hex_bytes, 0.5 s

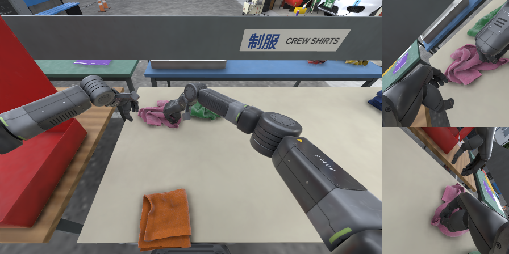R -84 528 499, 0 99 14, -99 -2 17, 0, tips 13 38 124, 22 51 126, 7 51 125, -13 47 122, -28 49 109. L -257 462 481, 0 100 0, -9 0 -100, 43, tips 15 -18 124, 21 -76 125, 4 -76 125, -12 -76 121, -28 -78 109. Base. Head 0 45. Camera 1353, 0 75 66, 100 0 0

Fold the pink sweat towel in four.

7D77156798118568AEFFF8008008008008008008008008008008008008008008008008008008008008008CD800800800800800800800800800800800800800800800800800800800800
